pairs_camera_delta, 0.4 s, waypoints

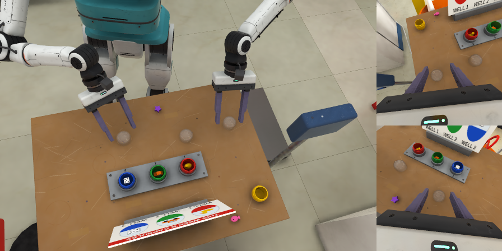R -217 16 926, 26 78 56, -81 50 -31, 71. L 140 -22 970, -2 84 54, -99 6 -13, 71. Base. Camera 925, 9 -41 -91

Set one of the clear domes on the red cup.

R: position x=+0 y=+0 z=+0 rotation rx=+0.1 ry=+0.0 rz=+0.0 | L: position x=+14 y=-15 z=+17 rotation rx=-0.9 ry=+4.5 rz=+9.8 | base forward=+0 left=+0 turn_left=+0.0
